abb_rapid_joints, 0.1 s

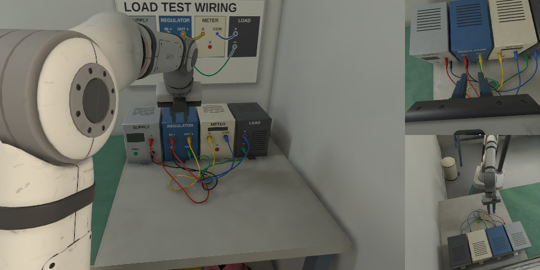R joints -8 14 85 11 53 -22, 661 119 202, 45 22 -86, 43 -90 0, 22. Torso joints 268. Base. Camera 54 -167 480, 84 30 -45, 34 -94 1
MoveAbsJ [-7.9,14.0,85.1,11.5,52.6,-22.5], vmax, fine, tool0;
g_MoveTo 22.5;
Set_torso [268.0];
Set_base [0.0,0.0,0.0];

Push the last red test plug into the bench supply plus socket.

MoveAbsJ [-3.9,14.7,82.2,13.1,55.6,-26.5], vmax, fine, tool0;
Set_base [-0.1,0.0,0.0];
